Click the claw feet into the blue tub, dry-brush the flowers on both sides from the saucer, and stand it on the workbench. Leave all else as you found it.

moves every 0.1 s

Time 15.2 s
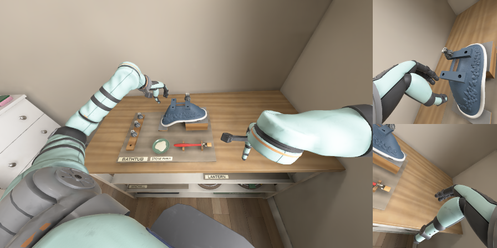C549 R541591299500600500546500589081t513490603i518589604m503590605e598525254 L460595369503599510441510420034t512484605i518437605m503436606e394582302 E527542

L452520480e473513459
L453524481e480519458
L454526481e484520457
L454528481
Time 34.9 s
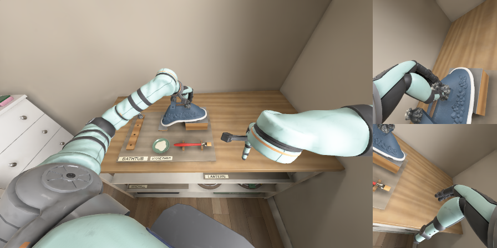C549 R541591300500600500546500589081t513490603i518589604m503590605e598525255 L494600367503599510441510420008t512473604i518454605m503450606e416585316 E527542

hold
hold
hold
L500498499
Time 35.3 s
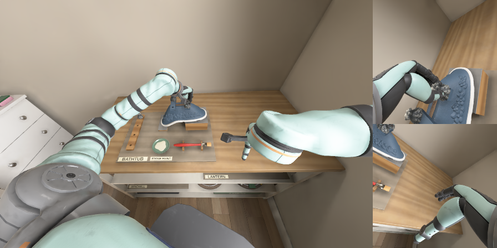C549 R541591300500600500546500589081t513490603i518589604m503590605e598525255 L494600367503599510441510420008t512473604i518454605m503450606e415585316 E527542

hold
L500499499t502485495i499508496m500506497
hold
hold
L500498499
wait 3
Lt502491497i500506498m501504498
Lt500498500i500501500m500501500
Lt500501500i500499500m500499500
Lt500502500i500499500m500499500
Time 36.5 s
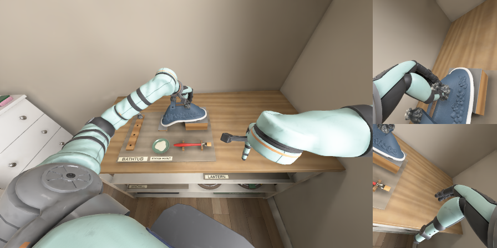C549 R541591299500600500546500589081t513490603i518589604m503590605e598525254 L494600367503599510441510420011t511474604i517452605m503448606e415584316 E527542

Lt500502500i500498500m500498500
Lt500502500i500498500m500497500
Lt501507500i500490500m500492499
Lt501511500i500487500m500490499
Lt501509500i500488500
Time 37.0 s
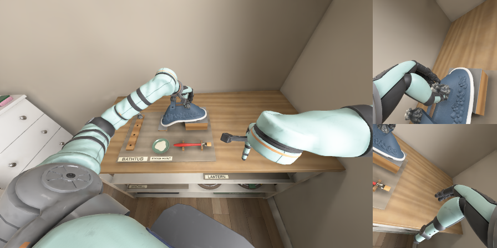C549 R541591299500600500546500589081t513490603i518589604m503590605e598525254 L494600367503599510441510420025t512480604i517444605m503441605e415584316 E527542

Lt501504501m501496500
hold
hold
L500497498
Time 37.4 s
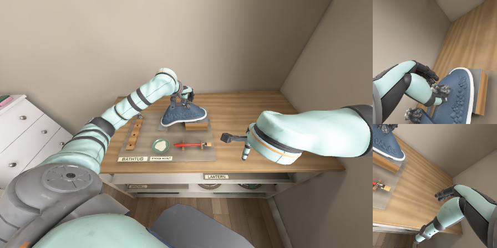C549 R541591299500600500546500589081t513490603i518589604m503590605e598525254 L494600367503599510441510420035t512484605i517437605m504437605e415584316 E527542

L500492498
L497486499
L489481502499500501500
L477481505
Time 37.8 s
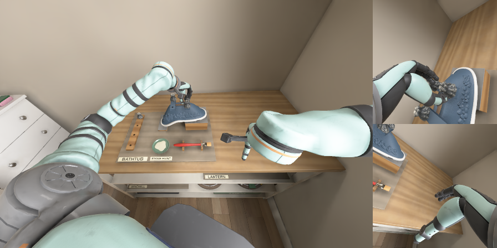C549 R541591299500600500546500589081t513490603i518589604m503590605e597525254 L490594368502600509441509420034t512484605i517437605m504437605e414581316 E527542

L461489508500500500500
L448497511e467496481
L443501513e468498478
L442504514e471498478
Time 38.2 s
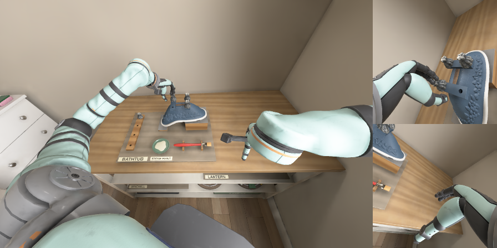C549 R541591299500600500546500589081t513490603i518589604m503590605e598525254 L471594373503600509441509420034t512484605i517437605m504437605e400578309 E527542

L444510513e476502478
L447517512e481506479
L448523512e486511480
L449528511e491514482
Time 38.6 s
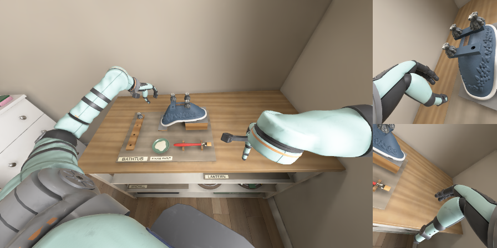C549 R541591299500600500546500589081t513490603i518589604m503590605e598525254 L444603379503600509441509420034t512484605i517437605m504437605e391580299 E527542

L450530511e495514485
L450530511e499513489
L451530511e502513493
L457531510
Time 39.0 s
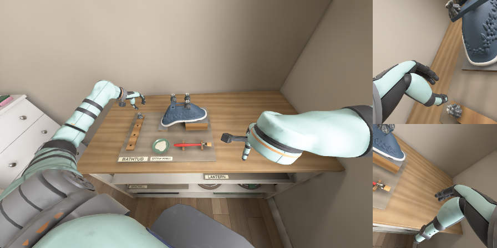C549 R541591299500600500546500589081t513490603i518589604m503590605e598525254 L425615385503600509441509420034t512484605i517437605m504437605e390586294 E527542

L470532507
L483530503
L494523501
L500514499
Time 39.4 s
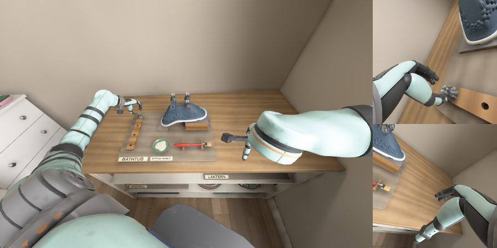C549 R541591299500600500546500589081t513490603i518589604m503590605e598525254 L415629387503600509441509420034t512484605i517437605m504437605e392591293 E527542

L501506498
hold
L501498499
hold
L501499499t500494500i500504500m500504500
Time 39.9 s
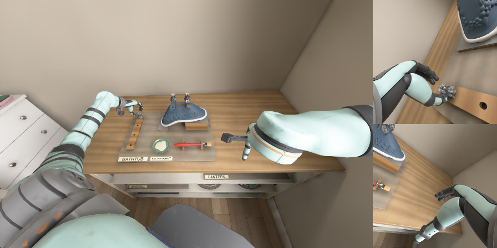C549 R541591299500600500546500589081t513490603i518589604m503590605e598525254 L415630387503600509441509420034t512484605i517437605m504437605e393592293 E527542

L501504498t500493500i500505500m500505500
L501508498t500493500m500505500
L500509498t500494500i500505500m500505500
L500507499t500495500i500505500m500505500
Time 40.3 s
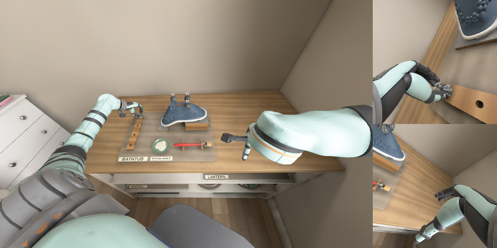C549 R541591299500600500546500589081t513490603i518589604m503590605e598525254 L415635387503600509441509420020t513476605i517443605m504443605e394594293 E527542

Lt500495500i500505500m500505500
L501499499t500495500i500505500m500505500
Lt500494500i500505500m500505500
L500498498t500500499i500505500m500501500
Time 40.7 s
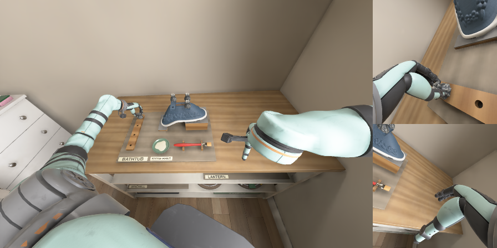C549 R541591299500600500546500589081t513490603i518589604m503590605e598525254 L416635387503600509441509420012t513473605i517448606m504447606e394594293 E527542

Lt500494498i500502499m500502499
Lt501490496i500504498m500503498
Lt501486496i500505498m500504498
Lt501489496
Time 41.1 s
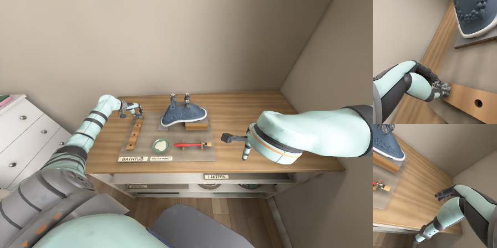C549 R541591299500600500546500589081t513490603i518589604m503590605e598525254 L415635387503600509441509420010t513471604i518449605m503448605e394594293 E527542

Lt501491497
L501496499t500493498i500504499
L501493499
L500489498
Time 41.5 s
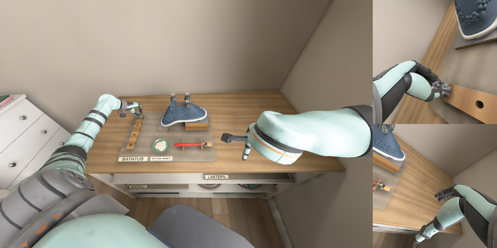C549 R541591299500600500546500589081t513490603i518589604m503590605e598525254 L416634387503600509441509420010t513471604i518449605m503447605e394594293 E527542

L500485498
L503479498
L510469496
L518462493
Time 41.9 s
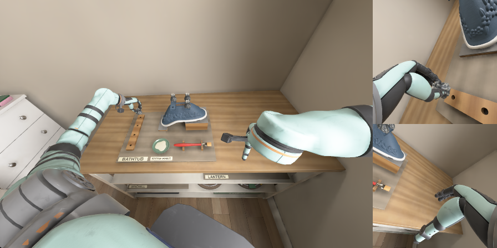C549 R541591299500600500546500589081t513490603i518589604m503590605e598525254 L417626386502600509441509420010t513471604i518449605m503447605e391590293 E527542

L530459489t501491497i499505498
L538459486t501490497
L542459484t501488496i499506498m500505498e498486507
L543460484
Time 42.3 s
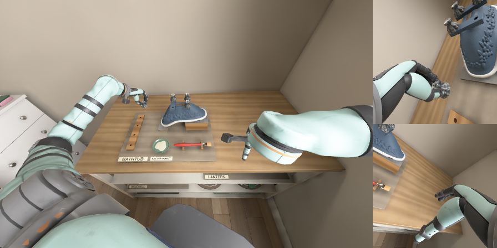C549 R541591299500600500546500589081t513490603i518589604m503590605e598525254 L435606380502600509441509420010t513471604i517449605m503448605e388583294 E527542

L543460485
L543462485
L546470483
L549479482e513491519
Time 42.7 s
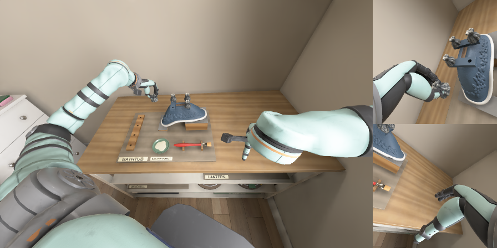C549 R541591299500600500546500589081t513490603i518589604m503590605e598525254 L454593374502600509441509420010t513471604i517449605m503448605e389574300 E527542

L552489482e519500521
L550496483e522505520
L538498487
L523498491
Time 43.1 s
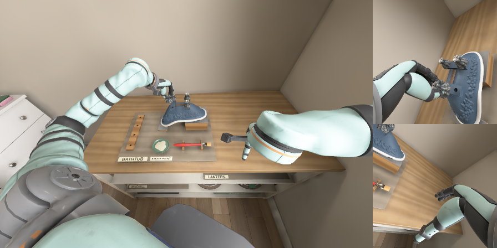C549 R541591299500600500546500589081t513490603i518589604m503590605e598525254 L472592367502600509441509420010t513471604i517449605m503448605e397574308 E527542

L511499494
Lt500492498i500505499
Lt500493498i500504499m501504498
hold
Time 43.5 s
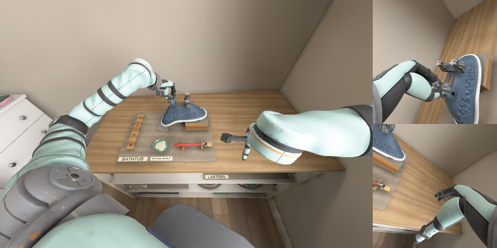C549 R541591299500600500546500589081t513490603i518589604m503590605e598525254 L474592367502600509441509420010t513471604i517449605m503448605e399575309 E527542

L501501499
L501508498
L500513498
L500511498
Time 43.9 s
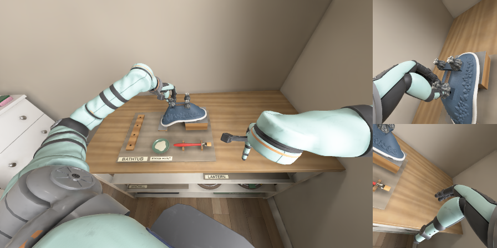C549 R541591299500600500546500589081t513490603i518589604m503590605e598525254 L474596367503600509441509420010t513471604i517449605m504447605e398577308 E527542

L500506498
L500504499501499500500
L501502499
L501500498
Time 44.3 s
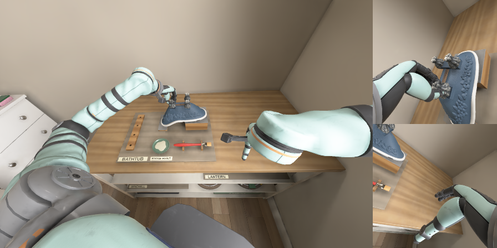C549 R541591299500600500546500589081t513490603i518589604m503590605e598525254 L474598367503599510442509419010t513471604i517449605m504447605e398579308 E527542

hold
hold
hold
L500500499t500490497i500506498m500505498
L500502499
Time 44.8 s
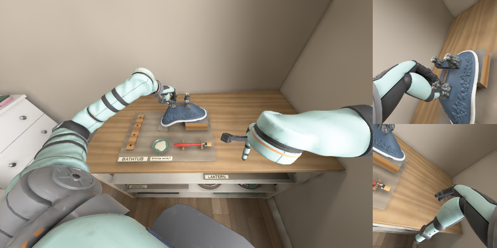C549 R541591299500600500546500589081t513490603i518589604m503590605e598525254 L474599367503599510442509419010t513471604i518449605m504447605e398579307 E527542

L501503499
L501504498
L500504498
L500506499t501489497i499506498m500506498
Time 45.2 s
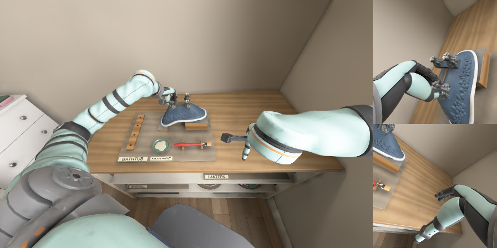C549 R541591300500600500546500589081t513490603i518589604m503590605e598525255 L474600367503599510442510419009t512470604i518449605m503447605e398580307 E527542

L500508499t502487495i499508497m500507497
L499510499t502486495m501508497
L499512500t503485495m501507498
L499514500
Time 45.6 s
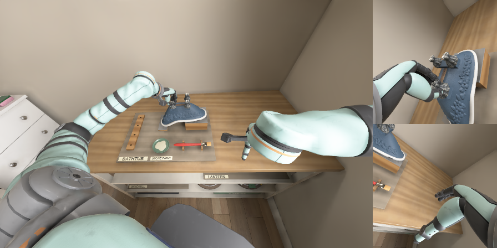C548 R541591300500600500546500589081t513490603i518589604m503590605e598525256 L474601368503599511442511419009t512470604i517449605m503446605e399581308 E527542

L499515499
L499515500
L500500501499500500500
hold
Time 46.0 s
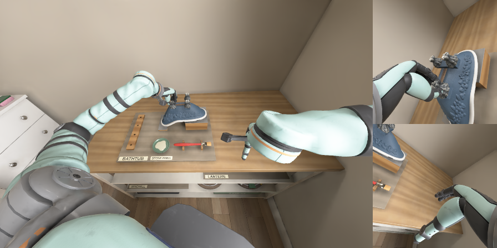C549 R541591300500600500546500589081t513490603i518589604m503590605e598525255 L474601367503599511442511419009t512469604i517449605m504446606e399580308 E527542

hold
hold
hold
R500499499
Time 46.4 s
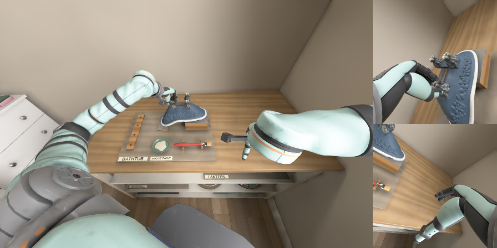C549 R541591300500600500546500589081t513490603i518589604m503590605e598525255 L474601367503599511442511419009t512470604i517449605m504446606e398580307 E527542

L500498499
hold
L500499499
hold
L500498498
hold
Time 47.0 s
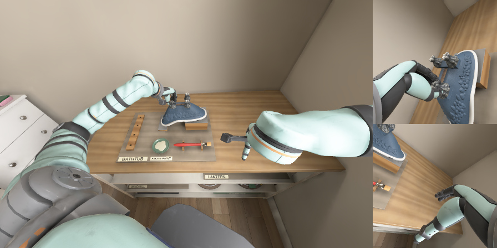C549 R541591299500600500546500589081t513490603i518589604m503590605e598525254 L474600367503599511442510419009t512469604i517449605m504446606e398580307 E527542

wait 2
Lt501489496i500506498m500505498
Lt500496499i500502499m500502499
Lt500501500i500499500m500499500
Lt500502500i500499500m500499500
L501498499t500502500i500498500m500498500
Lt500502500i500498500m500498500
Lt501507500i500494500m500495500
Lt501513500i500490500m500492499
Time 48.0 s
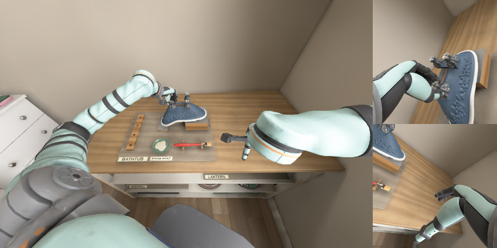C549 R541591299500600500546500589081t513490603i518589604m503590605e598525254 L474600367503599511442510419015t512472604i518446605m503443606e398580307 E527542

Li500492500m500494499
hold
hold
hold
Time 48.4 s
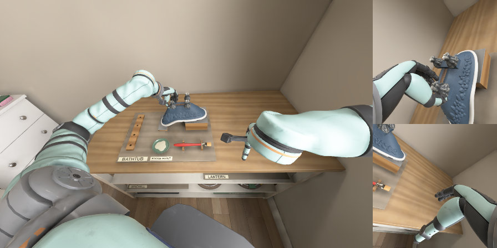C549 R541591299500600500546500589081t513490603i518589604m503590605e598525254 L474600367503599511442510419035t513484604i518437605m503436605e398580307 E527542

hold
L500494498499500501500
L500488497
L503483492500498500500
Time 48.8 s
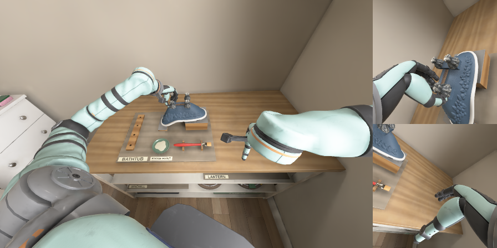C549 R541591299500600500546500589081t513490603i518589604m503590605e598525254 L474598366502600510442509419035t513485604i518437605m503436605e398578308 E527542

L506482485500494501500
L512491473499489502500
L518501462498485502500
L521507457497483503500
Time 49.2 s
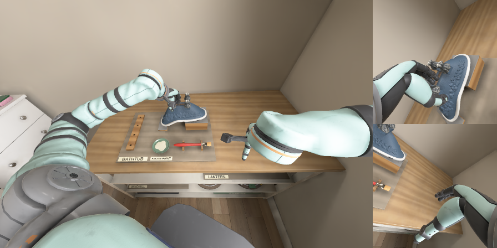C549 R541591299500600500546500589081t513490603i518589604m503590605e598525254 L479595356499600509455507411035t513485604i518437605m503436605e400573311 E527542

L520511457497483503500
L517520463498484502500
L514531470498485502500e526519509
L511541476498487502500
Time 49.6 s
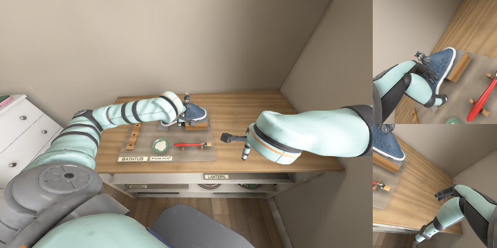C549 R541591299500600500546500589081t513490603i518589604m503590605e597525255 L486605340493600505477503403035t513485604i518437605m503436605e410576317 E527542

L510548480499489501500
L508550482499489501500
L507547483499490501500
L506536487499492501500
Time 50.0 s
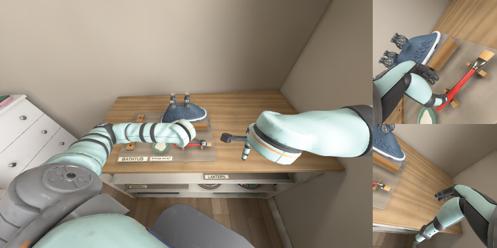C549 R541591299500600500546500589081t513490603i518589604m503590605e598525255 L490627332491600502493501400035t513485604i518437605m503436605e418590314 E527542

L504523491499495501500
L502511495
hold
hold
hold
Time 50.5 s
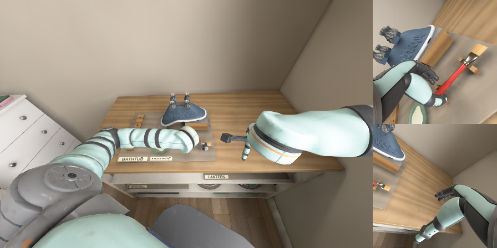C549 R541591299500600500546500589081t513490603i518589604m503590605e598525255 L491634330490599500498500400035t513485604i518437605m503436605e420595312 E527542

hold
hold
Lt513494501i500490500m500497501
Lt535477494i502472497m500483502
Lt544459481i504453485m500460498
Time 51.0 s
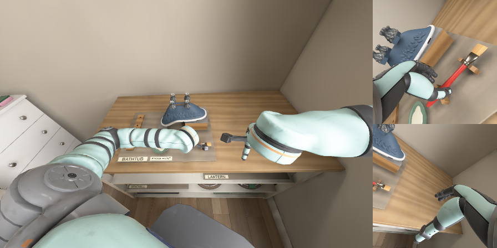C549 R541591299500600500546500589081t513490603i518589604m503590605e598525255 L491633330490599500498500400038t536474603i519419605m503426607e420595312 E527542

Lt531446467i504457479m500448487
Lt505447462i503471480m500458483
Lt489464473
Lt491486489i500496496m500488490
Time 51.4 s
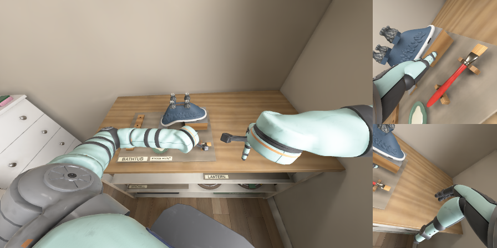C549 R541591299500600500546500589081t513490603i518589604m503590605e598525255 L491633330490599500498500400024t553417564i522382583m503378592e420595312 E527542

Lt495497499i499506505m500497497
Lt501501501i498525512m501514507
Lt502502502i498541508m501538511
Lt502503503i498540500m501547503
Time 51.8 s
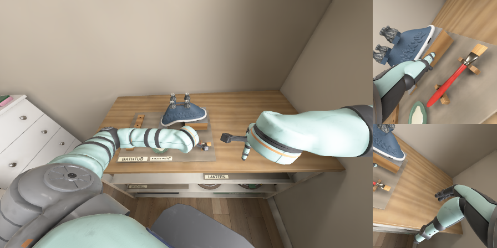C549 R541591299500600500546500589081t513490603i518589604m503590605e598525255 L491633330490599500498500400000t553417565i520414595m504401600e420595312 E527542

Li499527493m500537496
Lm500519494
Lm500507497
hold
Lm500501499
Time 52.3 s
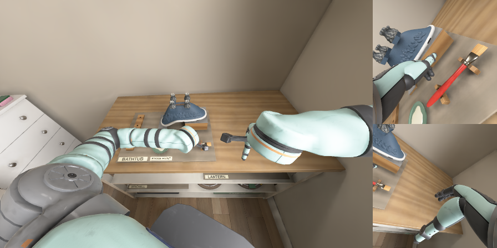C549 R541591299500600500546500589081t513490603i518589604m503590605e598525255 L491633330490599500498500400000t554419567i519433588m504429594e420595312 E527542

Rt515507502i501506498m500503500
Rt540533497i502517491m500513497
Rt550558483i503524485m500523493
Rt533575466i504526480m500529487
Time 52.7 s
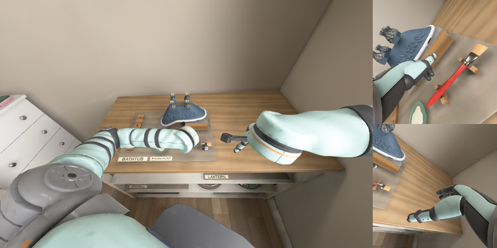C549 R541591299500600500546500589074t550516602i519603598m503602603e598525255 L491633330490599500498500400000t554419567i519433588m504429593e420595312 E527542

Rt498571461m500523487
hold
Rt486518490i501503497m500508492
Rt492503501i501499501m500497502
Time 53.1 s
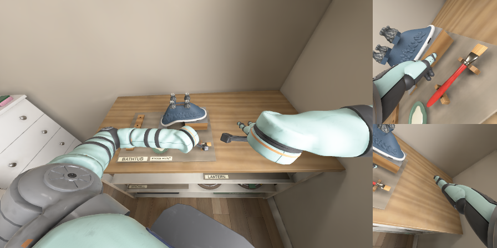C549 R541591299500600500546500589026t552584564i522619583m503625590e598525255 L491633330490599500498500400000t554419567i519433588m504429593e420595312 E527542

Rt494494509i501491509m501458517
Rt489489513i501479516m501417501
Rt482485512i502482513m501418466
Rt481487507i501483510m501449451
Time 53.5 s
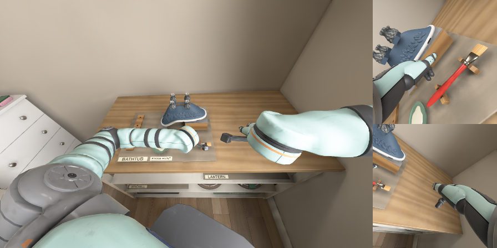C549 R541591299500600500546500589000t544577575i524606595m504564602e598525255 L491633330490599500498500400000t554419567i519433588m504429593e420595312 E527542

Rt488492502
Rt494497501i500494503m500498487
Rt499498501i500497501m500500494
Rm500501496 L500499498i500507497m500507497
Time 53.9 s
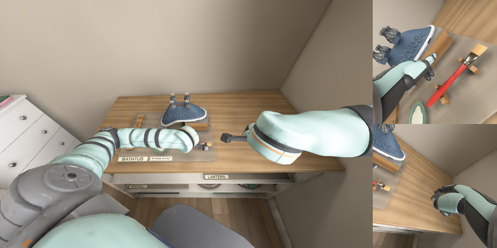C549 R541591299500600500546500589000t528567579i524593602m505533557e598525255 L491633330490599500498500400000t554419567i519433588m504429593e420595312 E527542

Rt500498500 L500504498500499500500i500505496m500506496
L500511499t499500500i500505497m500506496
L500516499i500504498m500505498
L500519499t500501500i500501500m500502500
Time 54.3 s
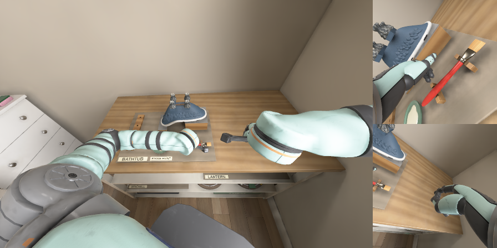C549 R541591299500600500546500589000t528565579i524592602m505534554e598525255 L490638330490599500499500400000t553419567i519439584m504437589e420596311 E527542

L500518498t501500500
L500515497
L501509496
L500504494
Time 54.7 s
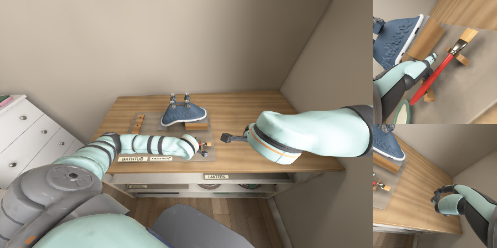C549 R541591299500600500546500589000t528565579i524592602m505534554e598525255 L491646329490599500499500400000t554419567i519439584m504437589e420599309 E527542

L500500491
L500499490
L500498490
L500498490
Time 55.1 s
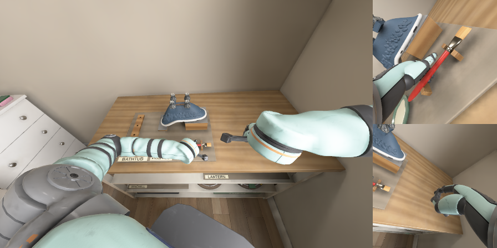C549 R541591299500600500546500589000t528565579i524592602m505534554e598525255 L490646325490599500499500400000t554419567i519439584m504437589e420601307 E527542

hold
hold
hold
hold
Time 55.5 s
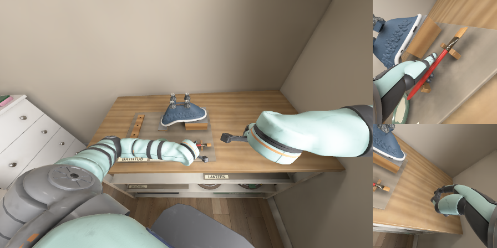C549 R541591299500600500546500589000t528565579i524592602m505534554e598525255 L490646324490599500499500400000t554419567i519439584m504437589e420601307 E527542

hold
L500499498
hold
hold
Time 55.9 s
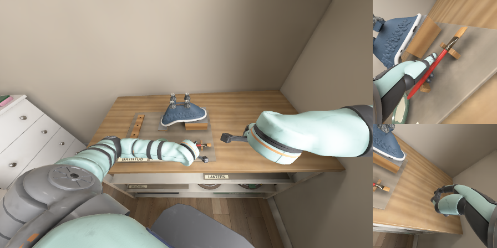C549 R541591299500600500546500589000t528565579i524592602m505534554e598525255 L490646324490599500499500400000t554419567i519439584m504437589e420601306 E527542

hold
R499500505501499501500 L500498500i499509493m500510492
R498502512502497503500 L500498502e502497504
R496505523503495505500 L500499502i500509493m500509492e502497504
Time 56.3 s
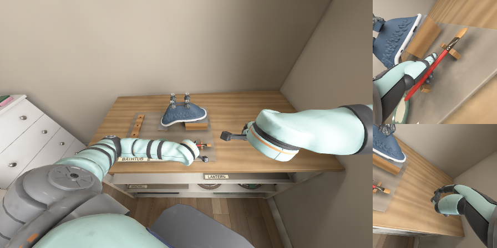C549 R540592302498600501544500590000t528565579i524592602m505534554e598526255 L490646324490599500499500400000t554419567i519446579m504445584e420601307 E527542

R494508532504494506500 L500499502i500507492m500507491e502498502
R492509537505493507500 L500499503i500506492m500506491e502498502
R492509539506493508500 L500499503i500505491m500505490e502498502
R492509540506492508500 L500500502i500505491m500506490e502498501
